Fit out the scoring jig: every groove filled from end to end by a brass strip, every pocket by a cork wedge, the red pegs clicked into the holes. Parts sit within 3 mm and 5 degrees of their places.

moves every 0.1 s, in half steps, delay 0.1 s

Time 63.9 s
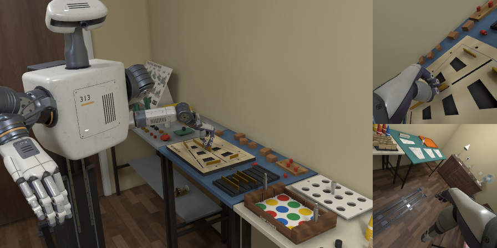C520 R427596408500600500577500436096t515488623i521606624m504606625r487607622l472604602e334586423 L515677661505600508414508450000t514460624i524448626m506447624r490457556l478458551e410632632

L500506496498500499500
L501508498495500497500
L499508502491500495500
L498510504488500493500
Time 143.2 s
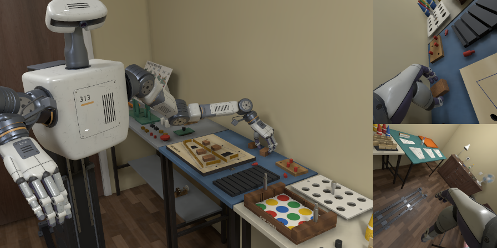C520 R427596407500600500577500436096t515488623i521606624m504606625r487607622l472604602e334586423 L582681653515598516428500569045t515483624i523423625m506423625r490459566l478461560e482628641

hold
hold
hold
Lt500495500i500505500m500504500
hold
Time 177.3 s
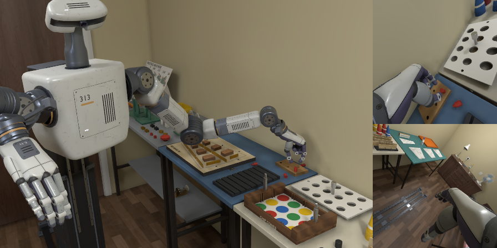C520 R427596407500600500577500436096t515488623i521606624m504606625r487607622l472604602e334586423 L604672600505600500400505502012t515472624i515435626m506456574r490460566l479461559e497639614

Lt500499500
hold
hold
L499508502
L501514503498498499500
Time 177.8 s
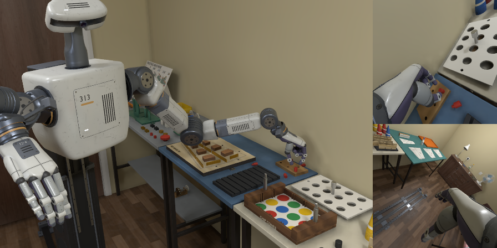C520 R427596407500600500577500436096t515488623i521606624m504606625r487607622l472604602e334586423 L604674600505600500400505502011t515472624i515435626m506456574r490460566l479461559e497640613

L501520503
L500520500
L500518500
L500514500
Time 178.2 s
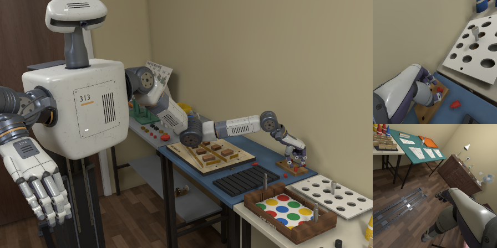C520 R427596407500600500577500436096t515488623i521606624m504606625r487607622l472604602e334586423 L604677601505600499400505501011t515471624i515435626m507456574r490460566l479461559e496641613

L500508500
hold
hold
Lt500495500i500505500
hold
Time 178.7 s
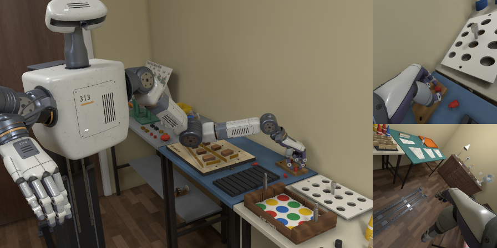C520 R427596407500600500577500436096t515488623i521606624m504606625r487607622l472604602e334586423 L604679600505600499400505501011t515471624i515435626m506456574r490460566l479461559e496641612

Li500505500
Lt500496500i501505500
Lt500496500i501505500
Lt500500499i500502500
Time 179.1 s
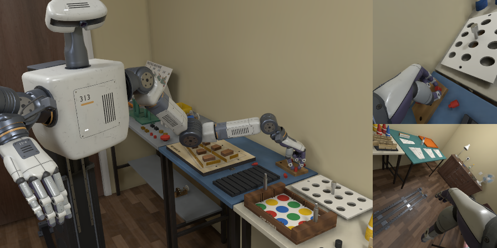C520 R427596407500600500577500436096t515488623i521606624m504606625r487607622l472604602e334586423 L604679600505600499400505501004t515467624i515440626m506456574r490460566l479461559e496641612

Lt500496499i500506498m500500499r500500499l500500499
Lt501492497i502509496m500500497r500500497l501500497
Li502508497
Lt501490497i501508497m500500497r500500497
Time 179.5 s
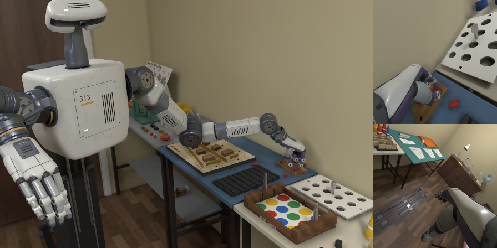C520 R427596407500600500577500436096t515488623i521606624m504606625r487607622l472604602e334586423 L604679600505600500400505501003t515467624i516442625m507456573r490460565l479461558e496641612

L500496500m500500497r500500497l501500497
L496470503m500500497
L489444508t501491498m500500497r500500497
L451444527m500500497r500500497l500500498
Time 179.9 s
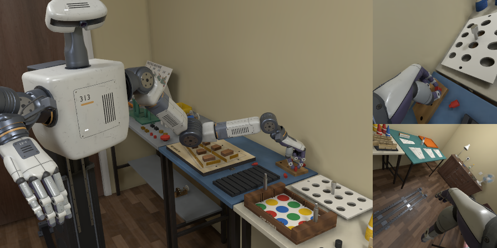C520 R427596407500600500577500436096t515488623i521606624m504606625r487607622l472604602e334586423 L604677601505600500400505501002t515466624i516442625m507456569r490460561l479461555e496641613

L410462546
L387478559m500500497r500499498l500499498
L386486562
L385494564
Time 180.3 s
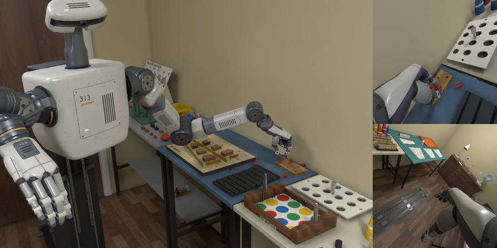C520 R427596407500600500577500436096t515488623i521606624m504606625r487607622l472604602e334586423 L588668609506600500400506501002t515466624i516442625m507456566r491460558l479461553e483643623

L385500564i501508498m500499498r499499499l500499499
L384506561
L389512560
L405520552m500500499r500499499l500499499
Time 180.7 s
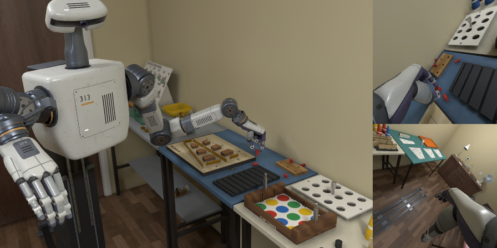C520 R427596407500600500577500436096t515488623i521606624m504606625r487607622l472604602e334586423 L564667623506600500400506501002t515466624i516441626m507455564r490459557l479459552e459645630

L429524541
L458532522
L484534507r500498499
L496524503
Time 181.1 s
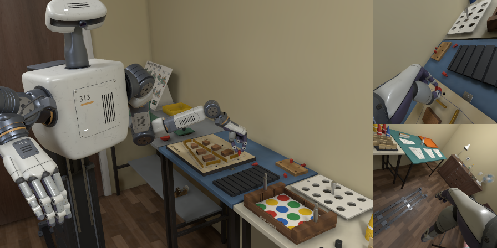C520 R427596408500600500577500436096t515488623i521606624m504606625r487607622l472604602e334586423 L549671631506600499400506501002t515466624i516442626m507455563r490458556l478458551e442645631

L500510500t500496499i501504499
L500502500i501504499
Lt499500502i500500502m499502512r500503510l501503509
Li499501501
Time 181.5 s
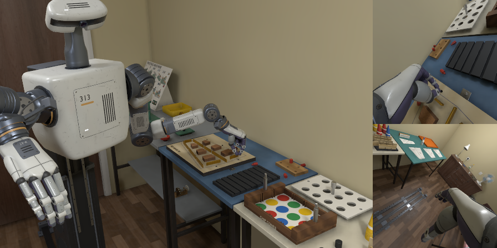C520 R427596407500600500577500436096t515488623i521606624m504606625r487607622l472604602e334586423 L548675632506600499400506501000t516460623i517448624m507455563r490457556l478458551e441646630

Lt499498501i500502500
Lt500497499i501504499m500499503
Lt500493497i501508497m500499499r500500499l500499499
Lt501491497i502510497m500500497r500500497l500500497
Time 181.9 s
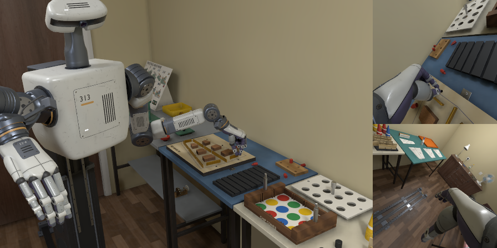C520 R427596407500600500577500436096t515488623i521606624m504606625r487607622l472604602e334586423 L548675632505600499400505501000t515460625i517448626m506457574r490460566l479461559e442646630

L500498504504502500500t500496499i500505499r500500498l501500498
L501496523520504502500t500500499i500499500m500501499
L500494546537506502500t500507500i498491500m500500501r500500502l500500502
L499492564551510503500t500510500i498486500m500500503e498484524
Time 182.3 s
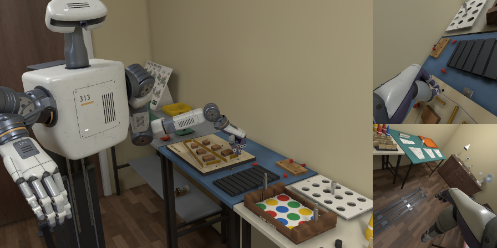C520 R427596407500600500577500436096t515488623i521606624m504606625r487607622l472604602e334586423 L548674634505600505400505503000t515461625i517450625m506457572r490460563l479461557e442645631

L499492572558512502500i498487500r500500502
L501496569556512499500t500506500l500500501
L500506562548510499500r500500501
L498518540532506500500
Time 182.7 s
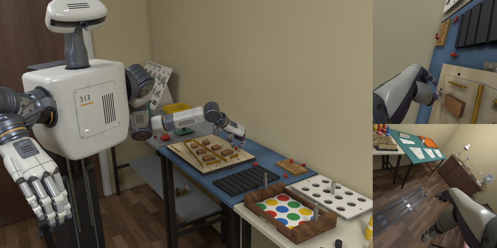C520 R427596407500600500577500436096t515488623i521606624m504606625r487607622l472604602e334586423 L548673650507590543401502512008t515470625i515437626m506457575r490460565l479461559e441641636

L500524521517504498500i500499500
L501516507507502499500
L499506502
hold
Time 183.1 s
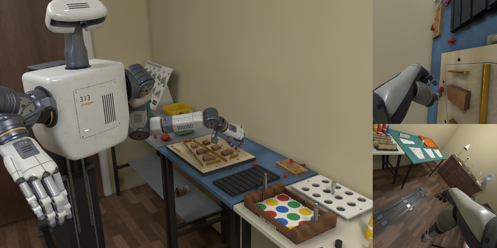C520 R427596407500600500577500436096t515488623i521606624m504606625r487607622l472604602e334586423 L549676656509582557401500515010t515471624i515436626m506457575r490460566l479461560e439641636

hold
L501506503
L502512505
L502516508
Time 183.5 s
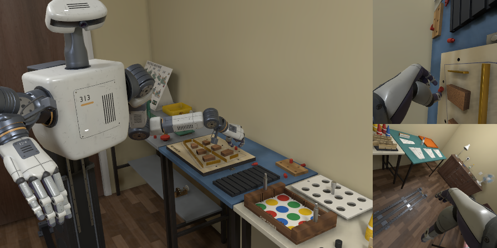C520 R427596407500600500577500436096t515488623i521606624m504606625r487607622l472604602e334586423 L548677657509582557401500515010t515471624i515436626m506457575r490460566l479461560e439641636

L501516510
L501514510
L501512507
L500506504
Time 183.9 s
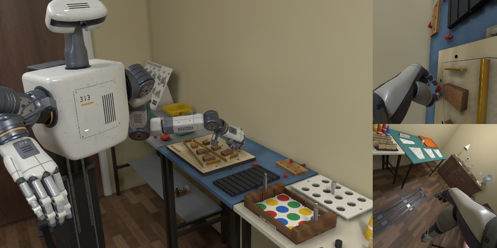C520 R427596407500600500577500436096t515488623i521606624m504606625r487607622l472604602e334586423 L549680659509582557401500515010t515471624i515436626m506457575r490460566l479461560e439641636

L499504502
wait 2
Lt500495500i500505500
hold
Li501506500
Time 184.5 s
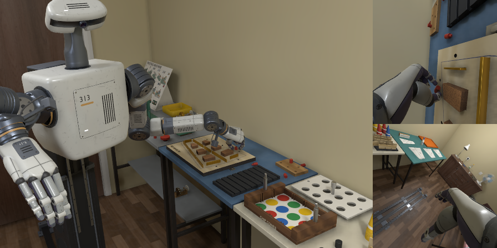C520 R427596407500600500577500436096t515488623i521606624m504606625r487607622l472604602e334586423 L549680659509582557401500516009t515471624i515436626m506457575r490460566l479461560e439641636

Lt500495500i501507500
Lt500496500i501508499
Lt500498500i501507499
Lt501496498i502508497m500500499r500500499l500500499
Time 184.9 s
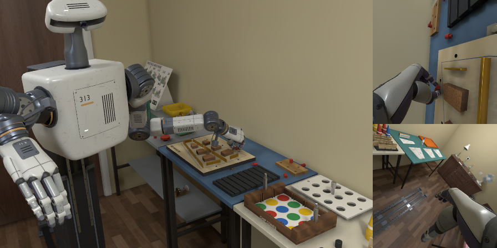C520 R427596407500600500577500436096t515488623i521606624m504606625r487607622l472604602e334586423 L549680659509582557401500516002t515466625i515440627m506457575r490460566l479461560e439641636

Lt501494498i502509497m500500497r500500497l501500498
Lt501492498i502510497l501500497
Lm500500497r500500497
Lm500500497r500500497l500500497
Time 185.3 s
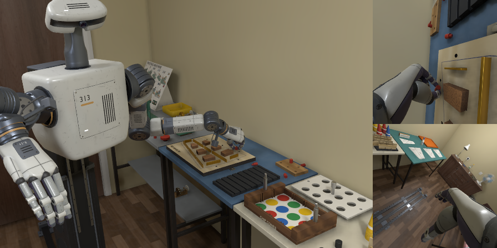C520 R427596407500600500577500436096t515488623i521606624m504606625r487607622l472604602e334586423 L549680659509582557401500516001t515466624i516441626m506457572r490460564l479461558e439641636

Lm500500497r500500497
hold
Lt501493498m500500497r500499498l500499499
hold
L499504502
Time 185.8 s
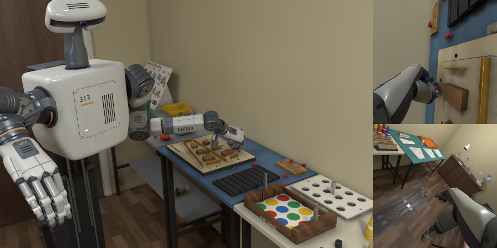C520 R427596407500600500577500436096t515488623i521606624m504606625r487607622l472604602e334586423 L549680659509582557401500516001t515465625i516441626m506456569r490460560l479461555e439641636

L499500502
L499498502
L499496502
L500496500t500494498i500507498l500499500
